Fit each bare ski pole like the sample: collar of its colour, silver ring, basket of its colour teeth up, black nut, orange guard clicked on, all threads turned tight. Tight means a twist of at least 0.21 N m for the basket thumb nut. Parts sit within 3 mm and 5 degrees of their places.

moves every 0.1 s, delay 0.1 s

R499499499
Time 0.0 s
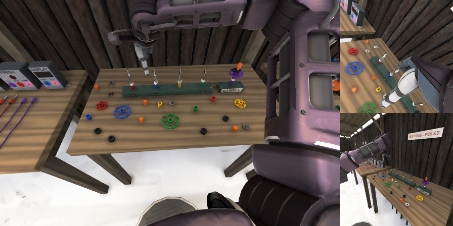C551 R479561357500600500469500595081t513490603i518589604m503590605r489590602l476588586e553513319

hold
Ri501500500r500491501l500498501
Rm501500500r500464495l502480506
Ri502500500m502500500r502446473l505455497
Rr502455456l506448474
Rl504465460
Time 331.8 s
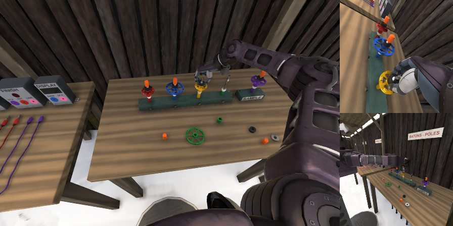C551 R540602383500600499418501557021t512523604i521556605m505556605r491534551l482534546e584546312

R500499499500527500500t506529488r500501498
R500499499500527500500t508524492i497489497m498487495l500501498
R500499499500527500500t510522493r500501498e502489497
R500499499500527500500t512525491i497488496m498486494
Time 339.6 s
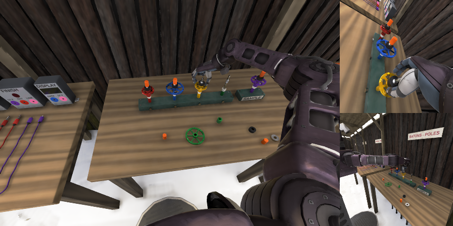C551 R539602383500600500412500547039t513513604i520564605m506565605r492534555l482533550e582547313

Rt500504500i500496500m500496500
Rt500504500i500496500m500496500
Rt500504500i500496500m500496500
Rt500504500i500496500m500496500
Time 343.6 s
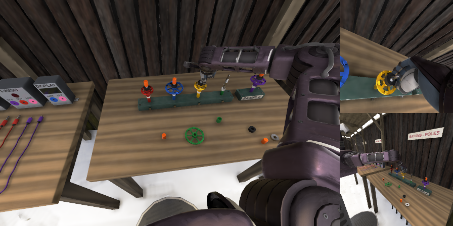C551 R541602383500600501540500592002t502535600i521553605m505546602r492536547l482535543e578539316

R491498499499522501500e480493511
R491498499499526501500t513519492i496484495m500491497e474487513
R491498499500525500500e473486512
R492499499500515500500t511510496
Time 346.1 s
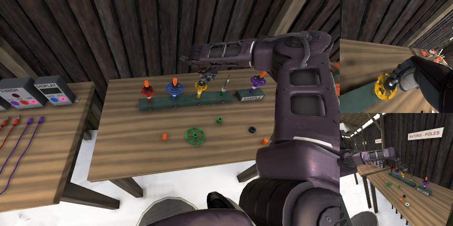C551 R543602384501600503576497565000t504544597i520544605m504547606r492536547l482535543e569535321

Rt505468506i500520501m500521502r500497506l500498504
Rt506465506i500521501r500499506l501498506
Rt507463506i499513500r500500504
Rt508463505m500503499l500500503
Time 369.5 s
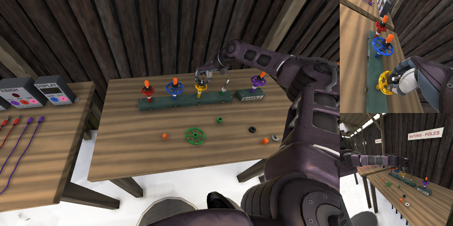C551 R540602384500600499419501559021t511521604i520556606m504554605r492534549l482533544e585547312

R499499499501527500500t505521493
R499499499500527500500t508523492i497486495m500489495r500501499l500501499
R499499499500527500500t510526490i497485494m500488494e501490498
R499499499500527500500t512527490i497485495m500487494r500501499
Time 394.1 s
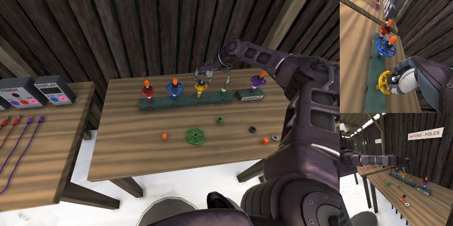C551 R540602383500600500412500547026t513519605i520558606m505557606r492534555l482533550e583547313

Rt500511497i499492498m500495498r500500499l500500499
Rt501521493i498486496m500490495r500500497l500500498
Rt502522493
Rt502522493i498486496m500489496l500500498
Rr500500498l500500498
Rr500500498
Ri498487496r500500498l501500498
hold
Rr500500498l500501498
R500499499500502499500
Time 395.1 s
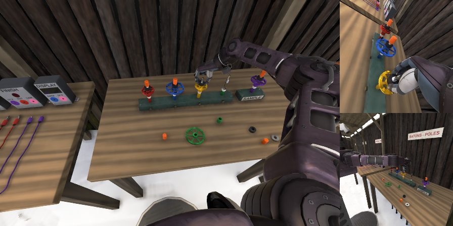C551 R540602383500600500412500547022t513521605i520556606m505556605r492534551l483533546e583547313

R500499499500511499500
R500499499500520500500r500501498l500501498
R500499499500526500500t503524492i498486496m499488495
R500499499500527500500t505527490i497484495m499487494
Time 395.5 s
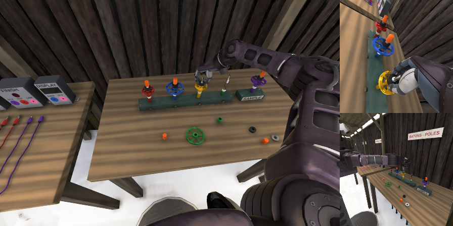C551 R540602383500600499417501555022t512521604i521556606m505556605r492534549l482534544e585546312

R499499499500527500500t507529488i497483494m500487494r499501499
R499499498500527500500t508526490i497485495m500489495
R499499498500528500500t510528489i497483494m500488495
R499499499500527500500t512528489m499487494r500501499
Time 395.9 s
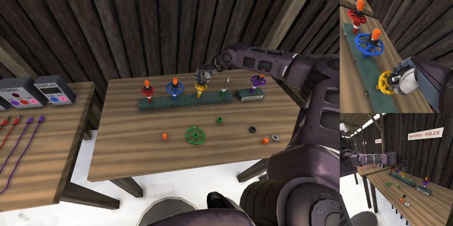C551 R540602383500600499447501585019t507523604i521555606m505554605r491535547l482535543e587543309

R500498499500527500500t515528489m499486494
R500498499500527500500t517528488
R500498499500521500500t520528488m499485493
R499498498501514500500
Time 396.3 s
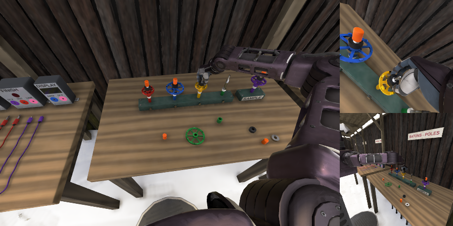C551 R540602383500600499477501597017t503525603i522553605m505555605r491536547l482535543e587542310

R498498498500511500500t521527488i494483493m500488494
R498498498500510500500t522527488
R497499498500496500500t522526488i494480492m500491496
Rm500495498
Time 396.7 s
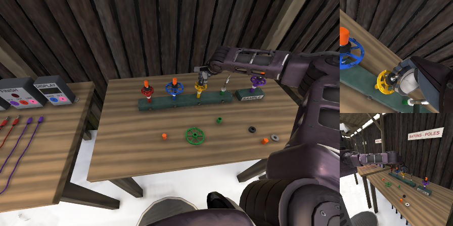C551 R541602383499600500499500600012t506527603i521555606m504549603r491536547l482535543e585542310

hold
hold
hold
R494498498500511500500
R493498498500521500500
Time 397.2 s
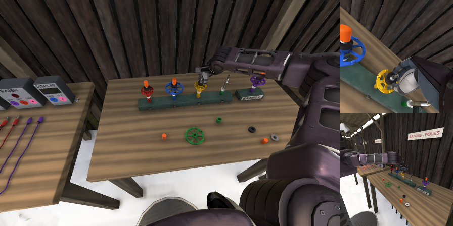C551 R541602384500600500492500600012t508527603i521555606m504548602r491536547l482535543e585542310

R493498498500517501500i496479491m500497499
Ri495478490m500499500
Rt509525490i495483494m500494498
R493498499500500500500t509526490i495481494m500492497
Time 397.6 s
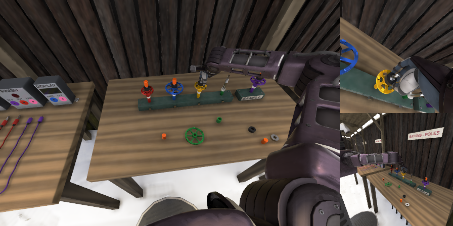C551 R541602383499600500513500599010t507528602i522555606m504546602r491536547l482535543e583542312

hold
Rt509524490i500479493m500495498
R492498500500501500500t509524489i499478492m500495498
R491499499500510500500
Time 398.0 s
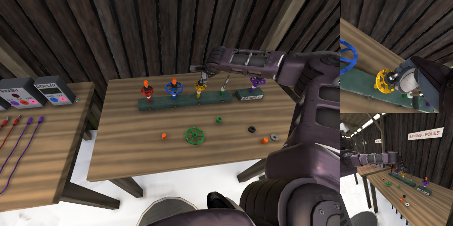C551 R541602383500600501514499599005t506531602i518555606m504542601r491536547l482535543e583542312

R491499499500519501500
R491499499500515501500
hold
hold
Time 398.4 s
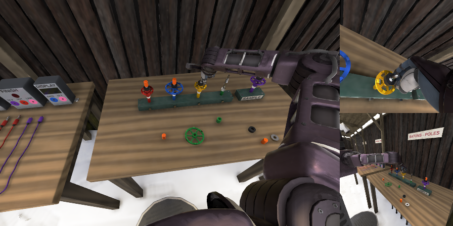C551 R541602383500600501533499594000t504534601i517551606m504541601r491536547l482535543e580542314

R491498499499499500500
hold
Rt512521491i500481493m500494498
R498499499500500500500
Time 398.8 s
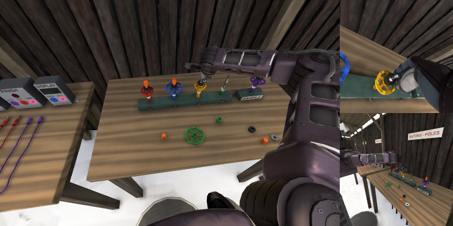C551 R541602383500600501534499594000t503535601i517551606m504541601r491536547l482535543e580542314

hold
Rt511521490i496480492m499492495
Rt508516492m499488493
R494499495
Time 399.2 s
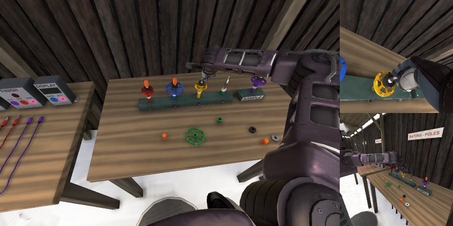C551 R542602384501600501535499594000t508542599i520547605m504546605r491536547l482535543e581542313

hold
hold
Rt508511494i503486494m502488493r500500501
Rt507496500i504495498m502499498r500500503l501498502
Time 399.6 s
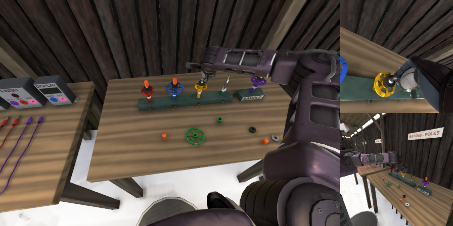C551 R542602384500600501535499594000t507543599i514546605m502547605r491536547l482535543e581542314

Rt506477504i504511500m501512500r500498507l500499504
Rt504469504i501519500m500519501r500499505l501498507
Rt505465505i501520499m501517501
Rt507462505i501513500r500500502l500499503
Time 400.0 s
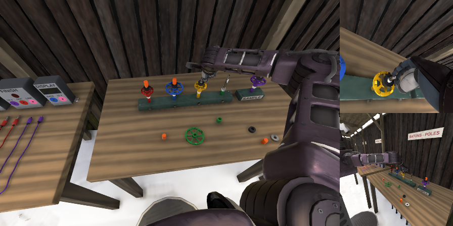C551 R542602384501600502535498594010t508537598i519559605m504560606r492534552l482533548e580542314

Rt510462505i500504500l500500501
Rt511471501m501500499r500500502l500500501
R497501500t501499501
R492499498499499501500t497511501i500499500r500500501
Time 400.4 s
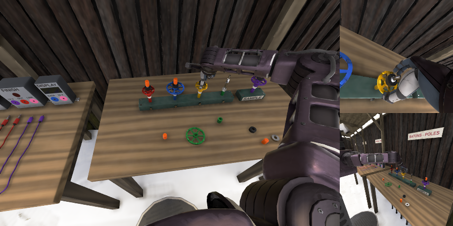C551 R542602384500600501534499594054t516500604i520567605m505566605r492534554l482533550e581542314

R489498496499489501500t496515501r500499501
R492498497500469500500
R497499498500454500500
R500499499500451501500t499502500
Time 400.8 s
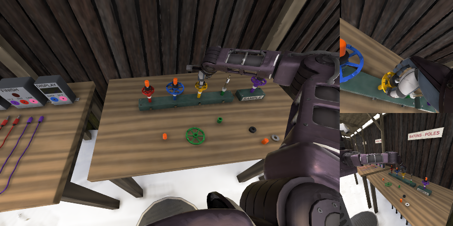C551 R538602383500600500507500600041t513512604i520566605m506565605r492534555l482533550e583543313

R501499499500455501500
R500498500501472501500e505498495
hold
hold
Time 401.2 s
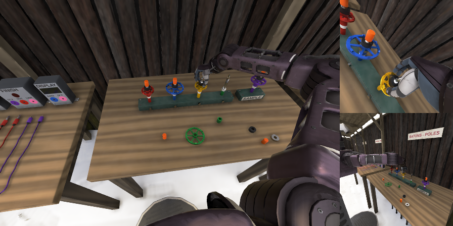C551 R538602383499600499458500591040t512513604i520566605m506565605r492534556l482533550e587543309

hold
R502500500
R505500501
R504500500
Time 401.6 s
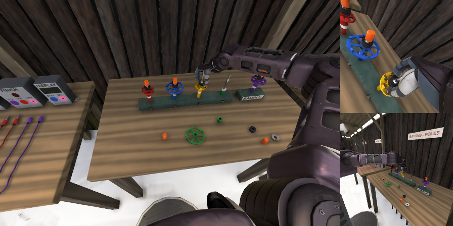C551 R539601383499600500457500590040t512513604i520566605m506565605r492534556l482533550e587543309

hold
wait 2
Rt500505500i500495500m500496500
hold
Ri500495500m500496500
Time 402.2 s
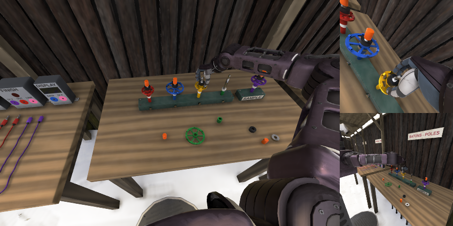C551 R540601383499600500457500590039t512514604i520565605m506565605r492534556l482533550e588543309

Rt500504500i500495500m500496500
Rt500504500i500495500m500496500
Rt500504500i500495500m500496501
Rt500499500i500495500m500496501
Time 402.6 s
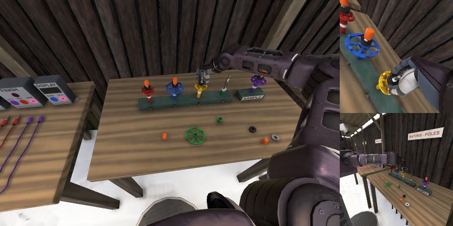C551 R540601383499600500457500590028t512519605i520558605m506559605r492534556l482533550e588543309

Ri500499500m500496500
Rm500494500
Rt501507499i499496499m500497499
Rt502518496i499490498m499493497r500500498l500500498
Rt502519495i499490497m499492496
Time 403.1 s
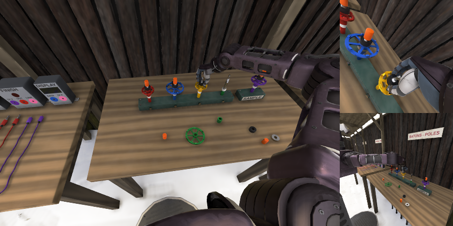C551 R540601383499600500457500590025t512518605i520557606m506555606r492534556l482533550e588543309

Rt501520494i499489497m499491496r500500497l501500498
Rt501521494m500490496l501500498
Rr500500498
Rt501521493i498489496r500500498l500500498
Rt501522493i498488496m499489495r500500498l500500498
R499499499500504500500t501526490i497486495m499487494r500500498
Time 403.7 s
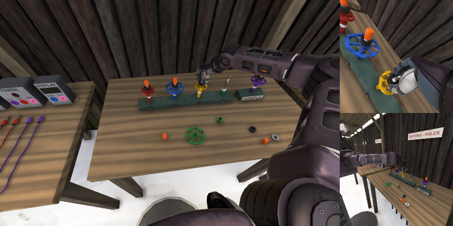C551 R540602383499600500457500590022t513521604i521555605m506555605r492533552l483533547e588543309

R499499499500511499500t502527490i497485495r500500498l500500498
R500499499500517499500t502528489r500500498
R500499499500519500500m500486494r500501498l500501498
R501499499501515500500t505528489
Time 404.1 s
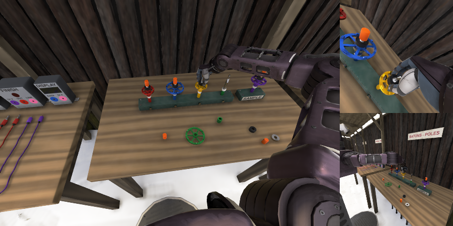C551 R540602383500600499470500595021t511521604i520554605m505555605r492533549l482533545e587542309

R501499500501508500500
hold
Rt509528489i498487495m498485493r500501499l500501499
hold
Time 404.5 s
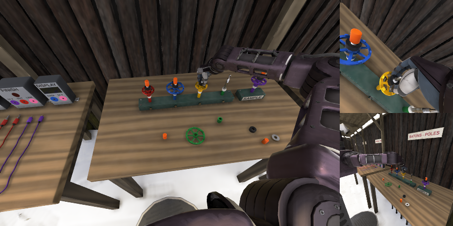C551 R540602383499600500483500598021t508521604i520553605m507556605r492534548l482534543e587542310

R501499499500503500500
R501499499500508500500t510528489r499501499
R501499499500512500500
R501499499500513499500t512528489
R501499499500510499500
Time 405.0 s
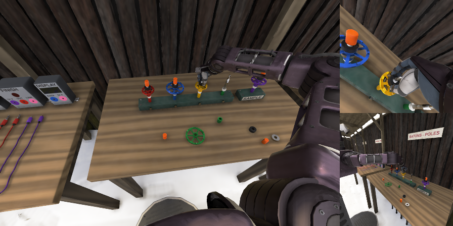C551 R540602383499600500491500600020t507522604i521553605m506556605r491536547l482535543e586542310

R501499499500506500500
Rt514528489m498483493
hold
Rt515528489
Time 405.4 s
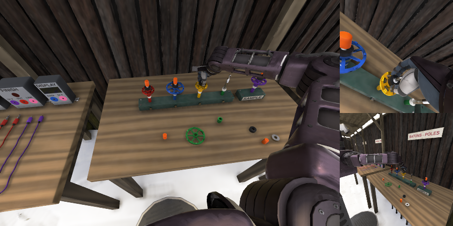C551 R539602383499600500500500600020t507522604i521553605m506557605r491536547l482535543e586542311

Rt508515496i498493498m500491497
R501498499t499500500i499500500m502501500
R501493499500499499500t499498500i500502500m502503500
R501486499500496499500t499496500i500504500m501505500
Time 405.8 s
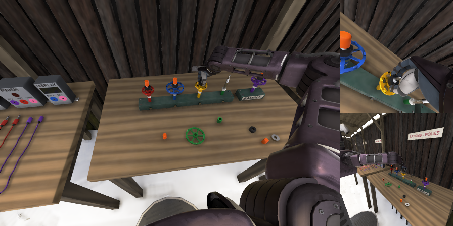C551 R540601383499600500500500600023t507521604i522554605m505557606r491536547l482535543e585542311

R499476498500494500500t501491500i500509500m500509500r500500501l500500501
R497469495500493500500t503493500i499509500m500507500r500499505l500499504
R493470491500493500500t504496500r500499504l500499503e505487494
R487480484500493500500t504499500l501499505
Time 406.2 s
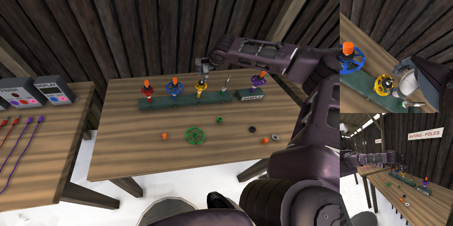C551 R539593383500600500493500600037t508514604i522562605m506565606r491535548l481535544e587540310

R480495475500493500500t503501500i499501500r500498503
R474508467500493500500l501499503
R470517462500492500500r500499503l500499502
R469521460499492500500l500500501
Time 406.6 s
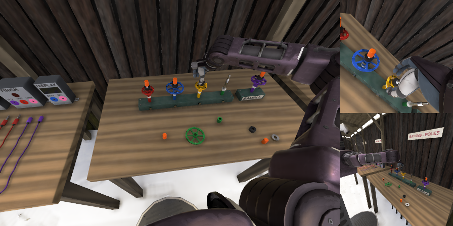C551 R530591372499600501482499598039t512514604i520565605m506565605r491533553l482533549e588538308

R469523460499493500500l500500501
R469523461500493500500r500501501
R469524462500493500500
R470524462500493500500e488505511
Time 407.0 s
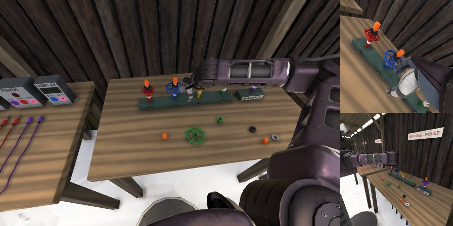C551 R518600356500600501471499596039t512514604i520565605m506565605r491533554l482533550e587541309

R470525462499492500500r500500501e484507513
R470525462499492500500
R471525464500493500500
R474523467500493500500
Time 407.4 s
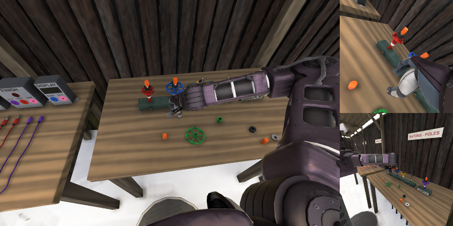C551 R506611341500600500461500592039t512514604i520565605m506566605r491534555l482533550e581545315

R477521471500493500500
R481518476500493500500
R486516482500493500500
R491513488500492500500
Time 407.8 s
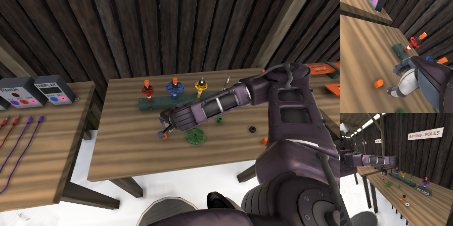C551 R497619330500600500452500588039t512514604i520565605m506566605r491534555l482533550e572552320

R495509493500494500500e496503501
R498504496
hold
R499500499
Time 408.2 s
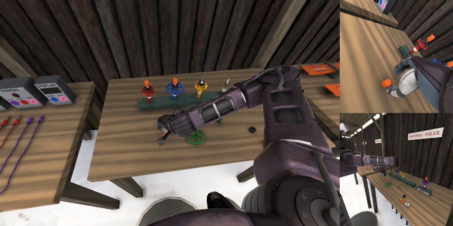C551 R495623328500600501447500585039t512514604i520565605m506566605r491534555l482533550e570555321

hold
hold
hold
R499500500
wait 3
R500508499t500504500i500495500m499494499
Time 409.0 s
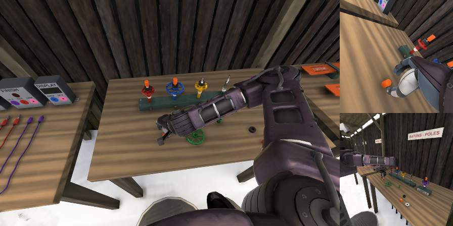C551 R495623328500600500447500585039t512514604i520565605m506566605r491534555l482533550e570555321

R500516499
R500518499t500504500m499495500
R499514498t500504500i500495500m500496500
R499508498i500496500m500496500
